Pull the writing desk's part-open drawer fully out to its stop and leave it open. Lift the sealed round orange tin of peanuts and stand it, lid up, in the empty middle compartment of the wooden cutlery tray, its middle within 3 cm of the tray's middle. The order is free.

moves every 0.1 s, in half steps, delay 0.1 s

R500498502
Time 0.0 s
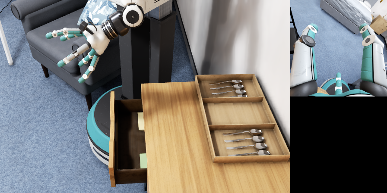C545 R433660456415548478497537593158t500410647i585472647m553573647r447573647l415472647e477540516

R502502500499506496500t500504500i496501500m498497500r502497500l504501500
R506510499497516487500t500507500i493502500m496494500r504494500l507502500
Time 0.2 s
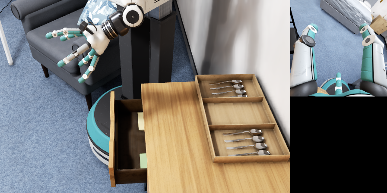C545 R433661456415548478498537593158t500410647i585472647m553573647r447573647l415472647e477540516

R509520496495528476500t500510500i491503500m494492500r506492500l509503500
R514528493491536467500t500510500i491503500m494492500r506492500l509503500
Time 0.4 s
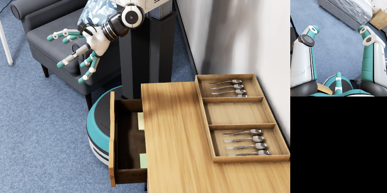C545 R434663456418555487511539592149t500417647i578474647m549567647r451567647l422474647e477540515

R517534489486542460500t500509500i490503500m494492500r506492500l510503500
R516536491485548458500t500506500i490504500m494491500r506491500l510504500
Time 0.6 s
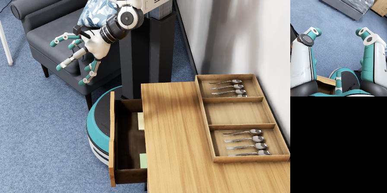C545 R436666455423563493525540588140t500422647i574476647m546563647r454563647l426476647e476541514

R516538491485550456500t500505500i496501500m498497500r502497500l504501500
R518538492486550454500t500505500i496501500m498497500r502497500l504501500
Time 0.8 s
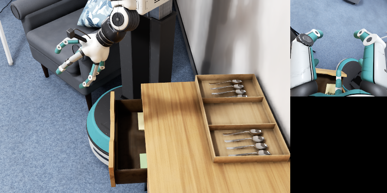C545 R438671454433575503547539579129t500426647i568478647m542558647r458558647l432478647e474542513

R518536492486552454500t500500501i495502500m497496500r503496500l505502500
R516538491485552456500t500511501i475508499m485479499r515479499l525508499
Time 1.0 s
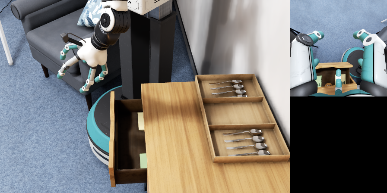C545 R440675453448585510567534566126t500429647i567478647m542557647r458557647l433478647e471543512

R516540491485552458500t500499500i499500500m499499500r501499500l501500500
R516540493484554460500t500501499i504499500l496499500
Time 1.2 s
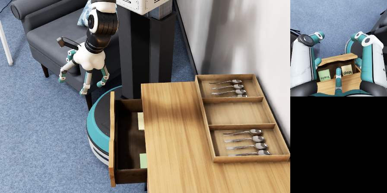C545 R443681451469594514586522545104t500434648i554482647m534546647r466546647l446482647e465545509

R518540494484554460500t500500499i509497500m505508500r495508500l491497500
R518542494484556462500t500501499i505499499m503504499r497504499l495499499
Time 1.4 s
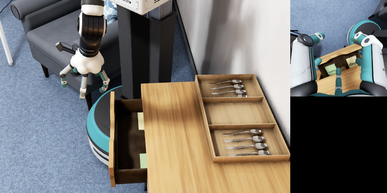C545 R446686450485598513596511525118t500432647i562480647m539554647r461554647l438480647e461546508

R520542494483558464500
R520544494485558466500
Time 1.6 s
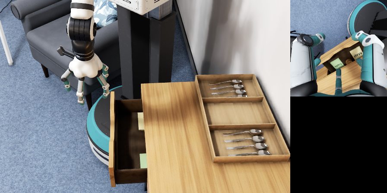C545 R447690449497599510600502509118t500433647i563479647m539554647r461554647l437479647e459547507

R522546495487560468500
R524550495488562471500
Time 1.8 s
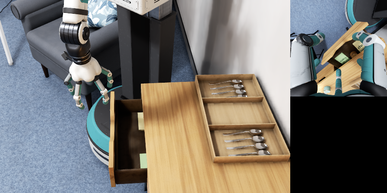C545 R451696448514599502597487482120t500432647i564479647m540555646r460555646l436479647e454551505

R524552495489564475500
R526554493492566480500
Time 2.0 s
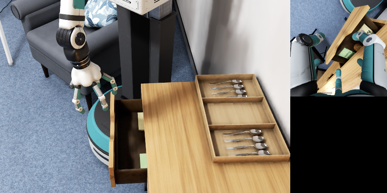C545 R453702447522597493589477460120t500432647i565479647m540555646r460555646l435479647e451554503

R528556494495568485500
R528560494496568489500
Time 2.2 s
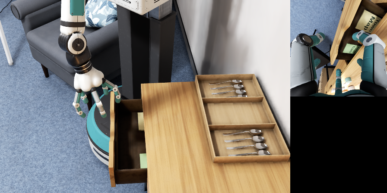C545 R456706445525596488578473444120t500432647i565479646m540555646r460555646l435479646e451556501

R524562495498564491500
R520562494501558496500
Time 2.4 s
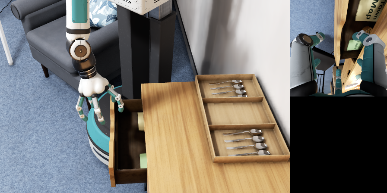C545 R459715444524595479557469424120t500432647i565479646m540555646r460555646l435479646e452562497

R515562495502544500500
R513562497500526500500
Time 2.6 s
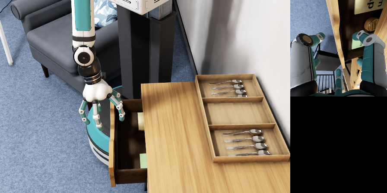C545 R460720443521595477545470416120t500432647i565479646m540555646r460555646l435479646e453564495

R510560500500510500500
R506560499
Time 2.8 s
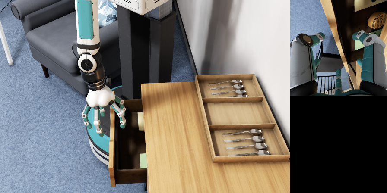C545 R461728443519595476539470413120t500432647i565479646m540555646r460555646l435479646e454570492

R502560500
R502562502
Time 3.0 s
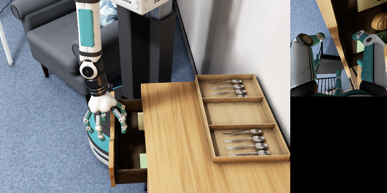C545 R462736443519595476539471413120t500432647i565479646m540555646r460555646l435479646e455579487

R500554502
R500544502
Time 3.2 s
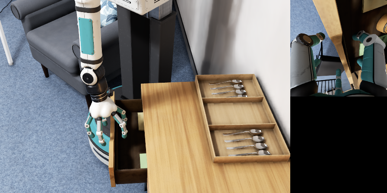C545 R462742443519595476539471413120t500432647i565479646m540555646r460555646l435479646e454585486

R500528502
hold
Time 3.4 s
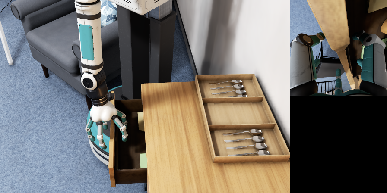C545 R462746443519595476539471413120t500432647i565479646m540555646r460555646l435479646e454588485

hold
hold
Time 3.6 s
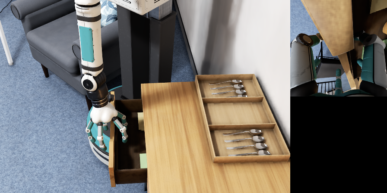C545 R462746443519595476539470413120t500432647i565479646m540555646r460555646l435479646e454588485

R500498502
R498498502
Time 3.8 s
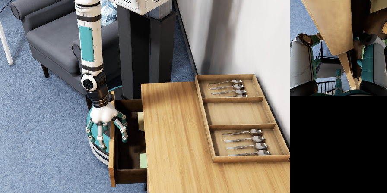C545 R462746443519595476539470413120t500432647i565479646m540555646r460555646l435479646e454588485

R485498501
R473498500
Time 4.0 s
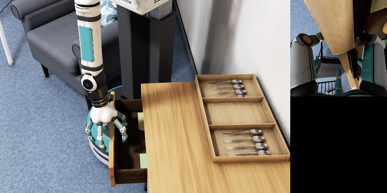C545 R462746443519595476539471413120t500432647i565479646m540555646r460555646l435479646e454588485

R466498499498502500500
R462496498498502502500
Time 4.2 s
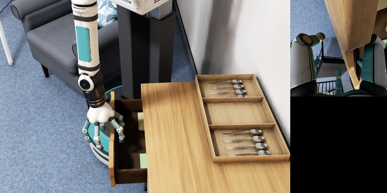C545 R458746442519595476539470413120t500432647i565479646m540555646r460555646l435479646e452588485

R453496498498500502500
R439496497495500503500i495498501
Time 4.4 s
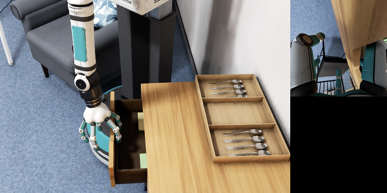C545 R454746442518595475538470413123t500432647i572481645m545557646r460555646l435479646e448589486

R421496497491502502500i492498501m493498501
R411496497491502502500i490498502m492497501
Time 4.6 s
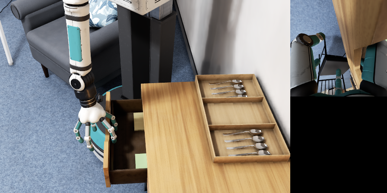C545 R447746441517595472538468413123t500432647i572482645m546557646r460555646l435479646e444589487

R407494496491500504500i489498502m491496501
R409494494489500504500i488497502m489495501
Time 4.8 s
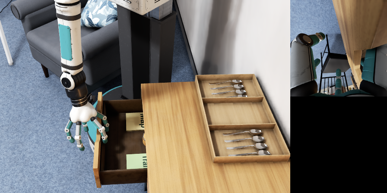C545 R437746441515594470538466414124t500432647i571483645m546558646r460555646l435479646e438590488

R413494495489500504500i487497502m488495501
R415494494489500504500i487496501m487495500
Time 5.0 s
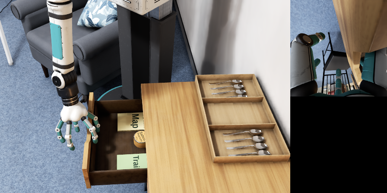C545 R431746440514594468538465414123t500432647i570483646m545558646r460555646l435479646e435590489

R424494493489500504500i487496501m487494500
R435496496i486495501m487494500
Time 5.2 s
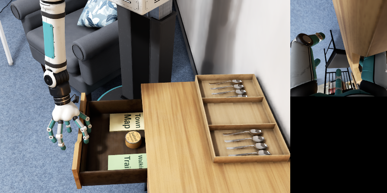C545 R423745440513593465538463415122t500432647i568482646m543557646r460555646l435479646e430591491

R446496496493500503500i487494501m488494500
R449496497493502503500i487494501m488493500
